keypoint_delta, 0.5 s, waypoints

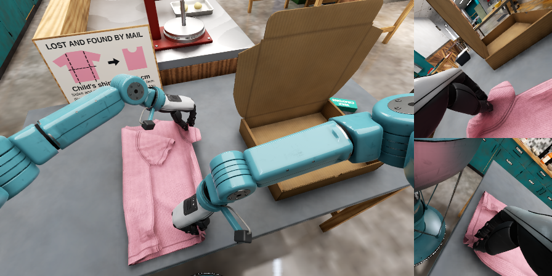R -22 524 134, 19 98 -3, -98 18 -8, 0, tips 16 38 126, 23 51 126, 3 51 125. L -60 487 431, 14 99 3, -86 13 -49, 0, tips 16 -39 126, 18 -54 126, 4 -48 126. Base. Head 0 52. Camera 555, 0 79 62, 100 0 0

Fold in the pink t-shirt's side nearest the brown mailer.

R488500499518494498518497498t502527489i496483492m501492496 L468490491517499506517496505t501472488i502520492m501508496 B500500500
